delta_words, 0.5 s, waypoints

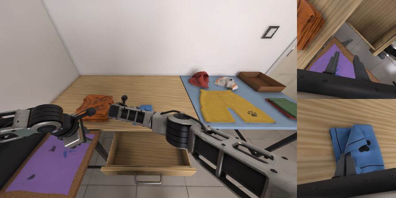R -83 504 406, 31 78 54, 90 -42 9, 2. L -270 417 217, 0 97 26, 49 22 -84, 36. Base. Head 0 42. Camera 1330, 0 67 74, 100 0 0

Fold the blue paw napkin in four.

R up 2 tipaway 0 open 14 L right 0 B500500500 E500500
